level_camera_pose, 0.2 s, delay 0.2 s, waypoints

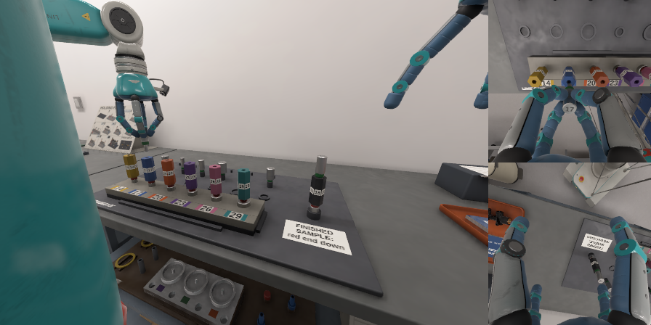R 231 -14 160, 0 100 0, -64 0 77, 126, tips 0 -73 123, 72 0 123, 0 72 123, -72 0 123. L -247 50 404, 1 100 -1, 91 0 42, 11, tips 0 12 122, 12 0 122, 0 -13 122, -12 0 122. Base. Head 50 18. Camera 1080, 0 30 95, 100 0 0
R558497290500600500436500577126t500500500i500500500m500500500r500500500 L438513351501600499591500542011t500500500i500500500m500500500r500500500 B500500500 E500500

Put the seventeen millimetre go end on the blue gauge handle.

L438516351501600499587500549000t500486492i480500488m500521487r521500487 E497501
